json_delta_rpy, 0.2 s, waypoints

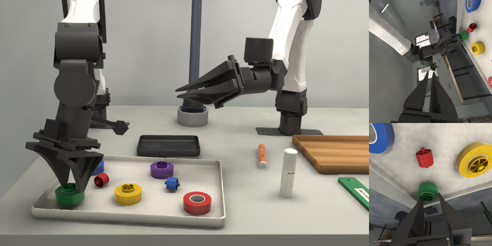R 521 -199 844, 30 -20 -93, 34 94 -9, 37. L 386 -11 990, 62 -78 5, 43 29 -86, 10. Camera 1082 33 1152, -95 -5 -31, -6 100 2

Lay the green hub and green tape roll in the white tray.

{"right": {"position": {"x": -1.3, "y": 0.3, "z": -8.0}, "grip": 0.48}, "left": {"position": {"x": -0.1, "y": 0.1, "z": 0.0}, "rotation": {"roll": 0.0, "pitch": 0.0, "yaw": -0.1}}}
